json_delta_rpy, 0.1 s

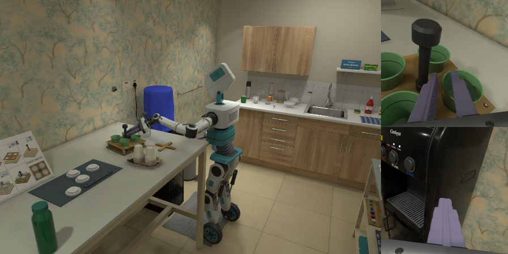R 489 -270 777, 72 64 -28, 67 -75 0, 0. L 459 728 1164, 63 64 -44, 78 -55 30, 23. Base. Camera -999 2051 1920, 52 -78 -34, -83 -56 2

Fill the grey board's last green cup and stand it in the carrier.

{}
